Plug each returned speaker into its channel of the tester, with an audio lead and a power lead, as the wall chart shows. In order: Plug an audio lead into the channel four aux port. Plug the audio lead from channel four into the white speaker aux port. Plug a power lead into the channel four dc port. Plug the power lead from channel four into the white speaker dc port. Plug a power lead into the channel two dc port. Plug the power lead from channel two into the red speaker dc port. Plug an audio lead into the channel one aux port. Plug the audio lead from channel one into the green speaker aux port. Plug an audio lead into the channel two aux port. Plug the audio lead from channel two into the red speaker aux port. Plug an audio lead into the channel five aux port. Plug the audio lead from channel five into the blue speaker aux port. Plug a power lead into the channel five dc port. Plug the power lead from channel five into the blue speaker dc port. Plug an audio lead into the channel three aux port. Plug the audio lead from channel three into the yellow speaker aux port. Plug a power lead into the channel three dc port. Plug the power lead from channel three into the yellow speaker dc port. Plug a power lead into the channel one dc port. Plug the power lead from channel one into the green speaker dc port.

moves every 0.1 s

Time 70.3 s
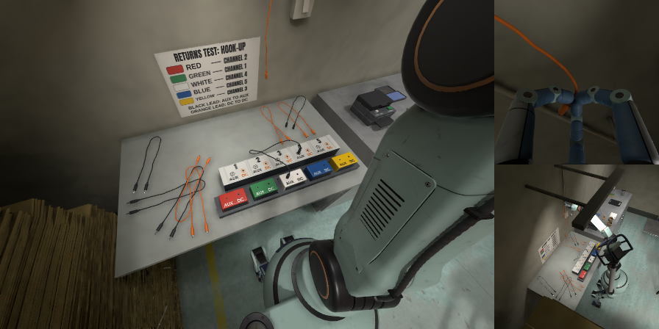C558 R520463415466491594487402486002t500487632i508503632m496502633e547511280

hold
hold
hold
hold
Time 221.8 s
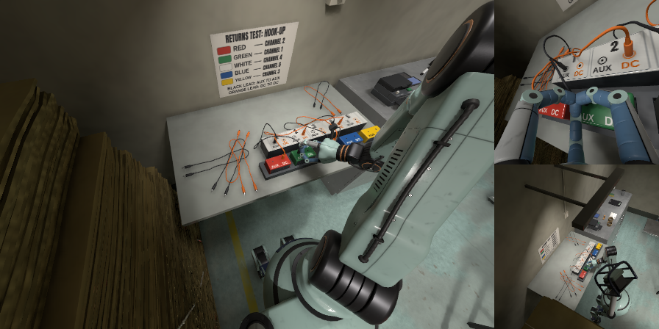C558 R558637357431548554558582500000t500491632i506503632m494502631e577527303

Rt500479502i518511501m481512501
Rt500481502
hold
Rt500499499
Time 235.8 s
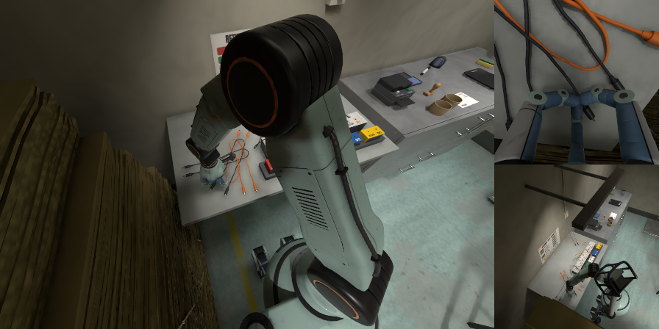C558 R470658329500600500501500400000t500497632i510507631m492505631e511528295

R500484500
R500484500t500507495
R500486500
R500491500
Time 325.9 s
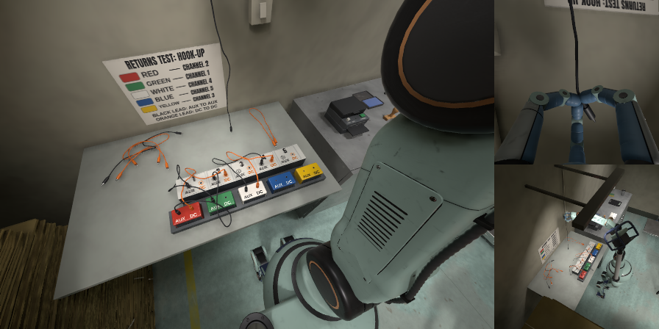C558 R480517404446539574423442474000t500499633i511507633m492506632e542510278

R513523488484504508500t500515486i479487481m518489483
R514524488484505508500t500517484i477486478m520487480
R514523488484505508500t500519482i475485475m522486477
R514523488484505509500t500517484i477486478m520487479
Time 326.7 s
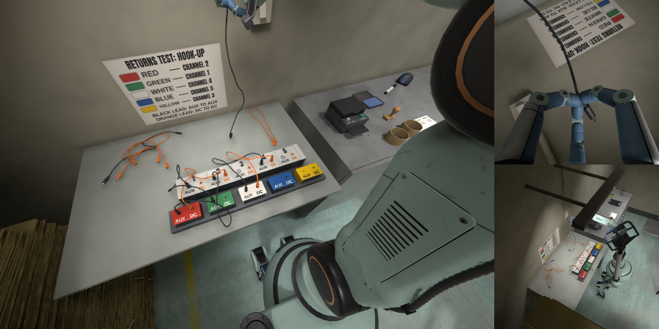C558 R491537394443556560441421517000t500499633i511506633m493506632e545508272

R513523489485506508500t500510492i485491489m512492490
R513522489485506508500
R513522489485507508500
R513522489485507508500i485491488
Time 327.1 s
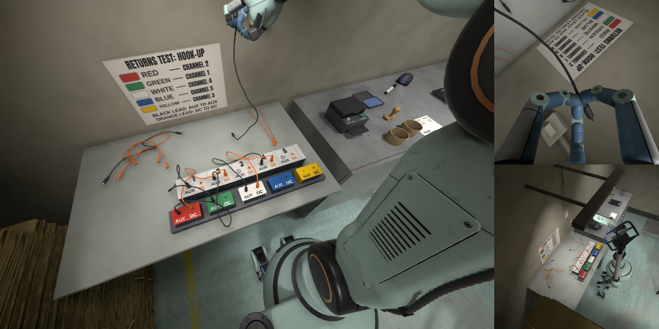C558 R497547388441561553454421540000t500499633i511506634m492506632e546508270

R512522489485507508500
R512521490485507508500
R512521490485507508500
R512521490486507508500
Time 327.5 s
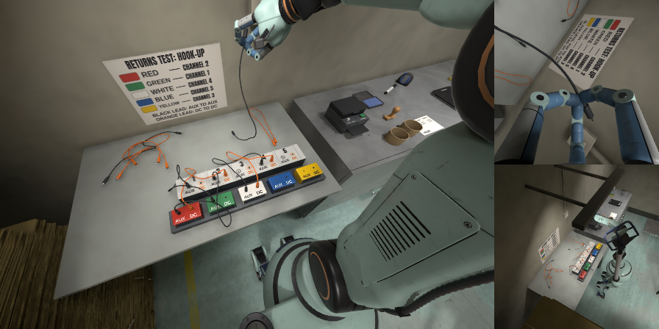C558 R502557383438564545469427561000t500499633i511506634m492506632e547507269

R512521490486507508500
R512521490485508508500
R512521490485508508500
R511521490486508508500
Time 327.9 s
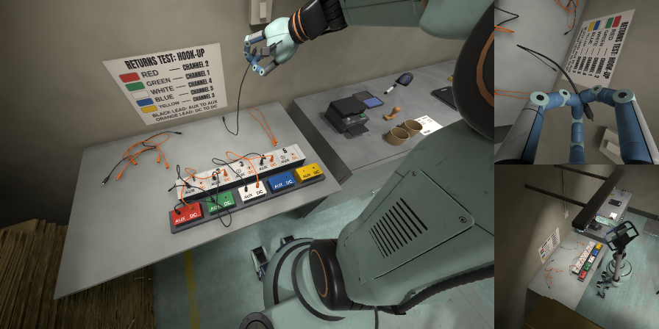C558 R507566379435565539486439578000t500499633i511506634m492506632e548508270

R511520490486508508500
R511520490486508508500
R512520491485508508500
R511519491486508508500
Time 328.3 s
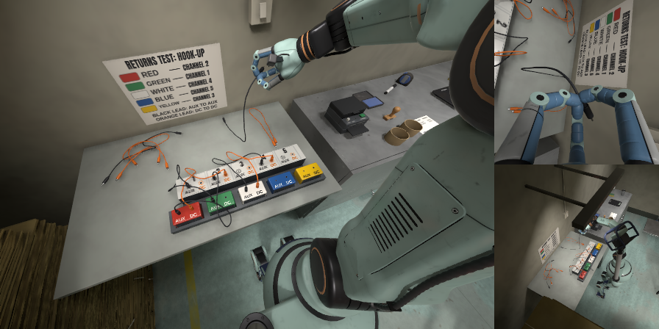C558 R511573375432564534501454589000t500499633i511506634m492506632e548508272

R511519491486508509500
R511519490486508509500
R511519490486509508500
R510517491487508507500
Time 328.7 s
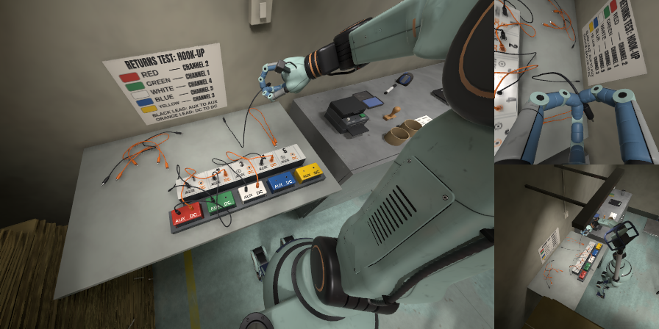C558 R516581371427561530517474595000t500499633i511506634m492506632e549509274

R506511494492505505500
hold
hold
hold
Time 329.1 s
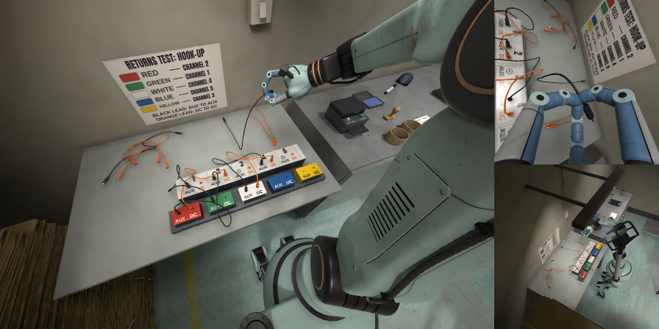C558 R518585369425560529525485596000t500499633i511506634m492506632e550509275

hold
R504507496494503503500
R509515492489507507500
R511518491487509509500
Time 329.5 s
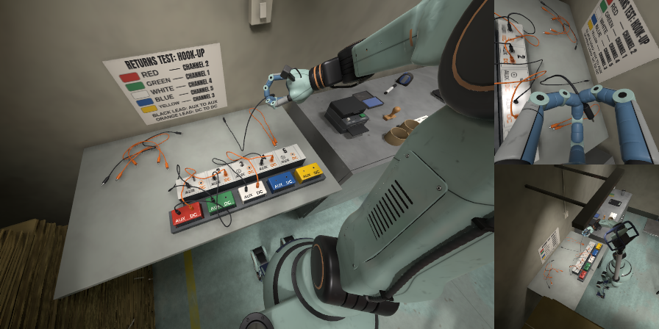C558 R519588367424558528530494595000t500499633i511506634m492506632e551509276

R511518491486509509500
R510517491486509509500
R510517491487509509500
R509517492487509509500
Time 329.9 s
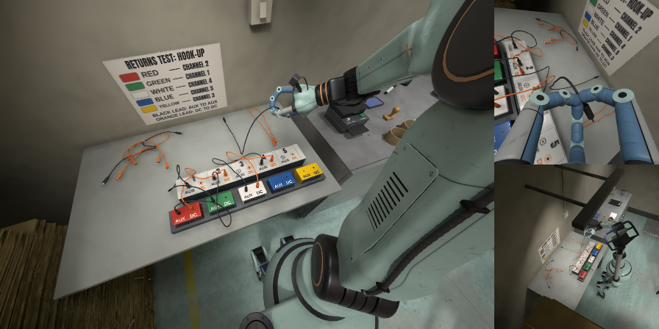C558 R524595363420553527542518589000t500499633i511506634m492506632e553510280

R509518491487509509500
R509517492487509509500
R509517492487508509500
R509517492487508509500
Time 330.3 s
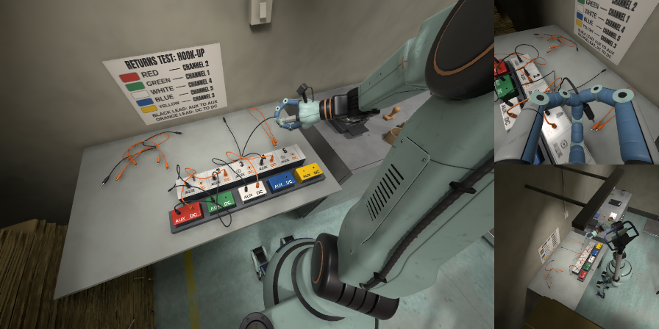C558 R528603360416547529549540577000t500499633i511505634m492506632e556513286

R508517492486509510500
R507517493487509510500
R507518492487508509500
R508518493487508509500
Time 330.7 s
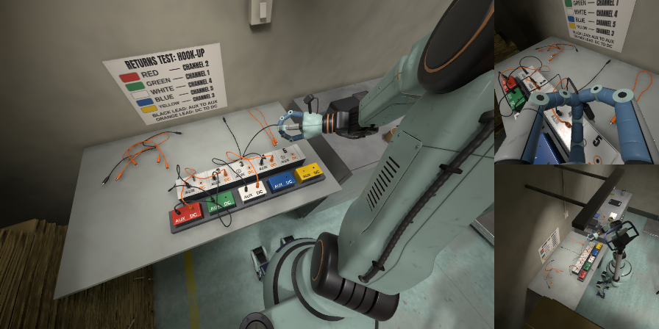C558 R531610356414540531550561561000t500499633i511505634m492506632e560516292

R507518493487509510500
R506517494488508510500
R506517494488507509500
R505520495491506507500
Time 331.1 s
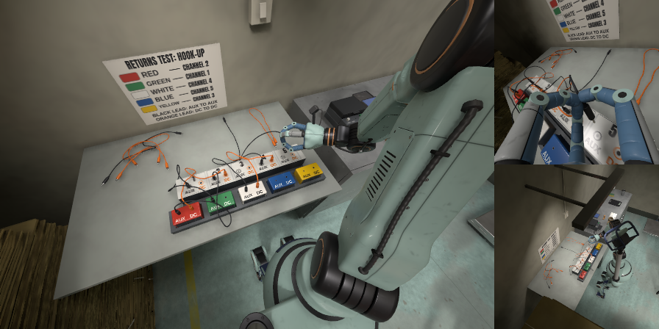C558 R533616354412534534547576544000t500499633i511505634m492506632e565520299

R505522495494504504500
R505522495
R504520496
R502512498
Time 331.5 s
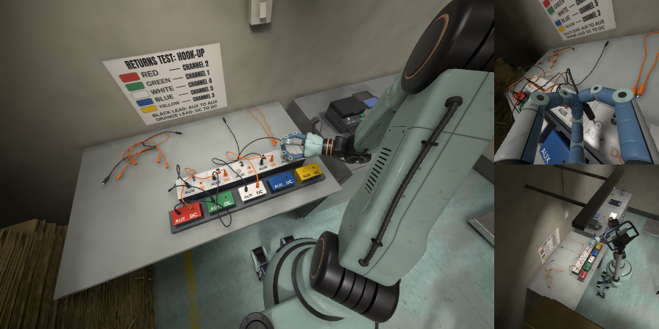C558 R536626352412532536544582536000t500499633i511505634m492506632e570526305

hold
hold
hold
R499505500
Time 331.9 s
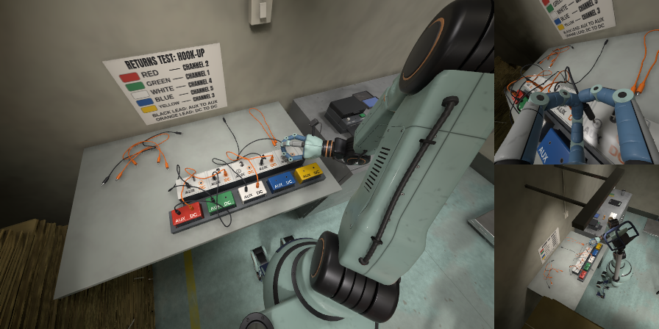C558 R536627352412532536545582536000t500499633i511505634m492506632e571527306

R499509500
R498510500
R498509500
R498508500
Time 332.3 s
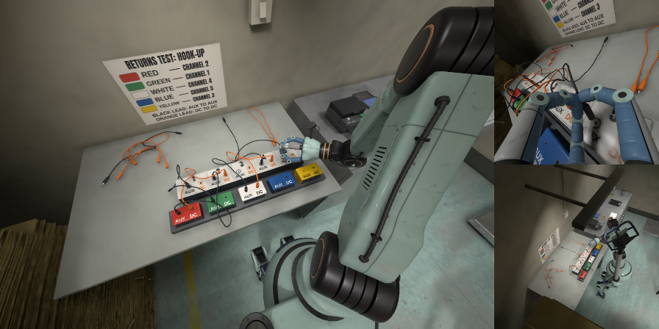C558 R535631352412532536544582536000t500499633i511505634m492506632e572529309

R498506500
R498505499
R498504499
R501501499498500499500
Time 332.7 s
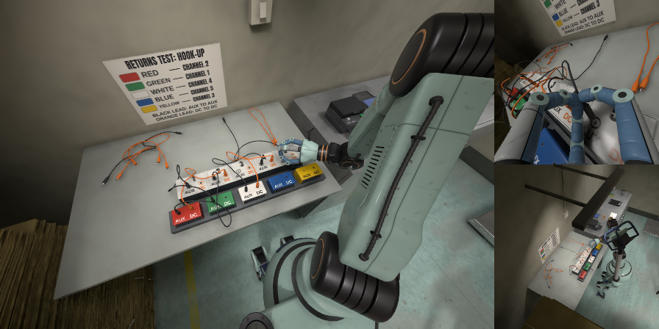C558 R534634352412532536545582536000t500499633i511505634m492506632e572531311

R503499499497501498500
R505498498497501497500t500513490i482491485m515490487
R505499498496501497500t500515488i479490482m517489484
R505499498496501497500t500513490i482491485m515490487
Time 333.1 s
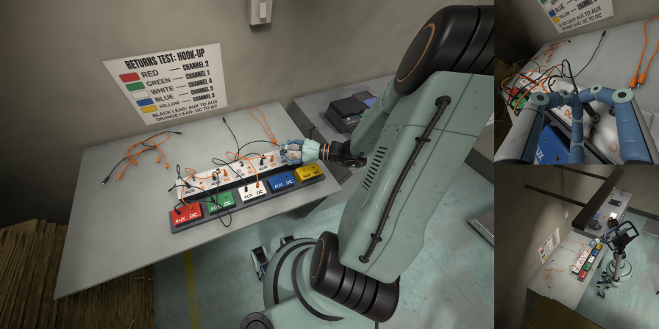C558 R536633351414537535548582532000t500500633i511505634m493506632e571528308

R505499498496501497500t500514488i480489482m517488484
R505499498496501496500t500516485i477488478m519487481
R505500498496501496500t500518483i475487475m521486478
R505500498497501497500t500520481i473486472m523485475
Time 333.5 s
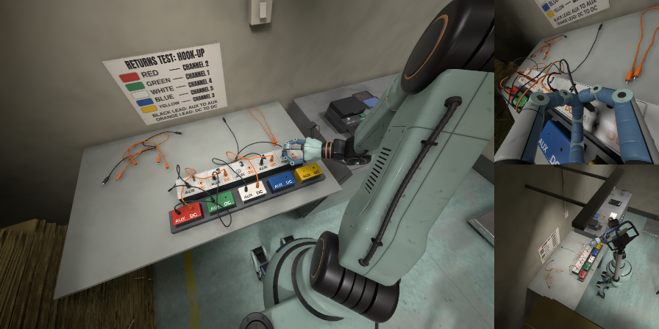C558 R538633350416542535552581527000t500500633i511505634m493506632e570525305

R505500498497501497500t500520480i473485470m524484473
hold
Ri473485471
hold
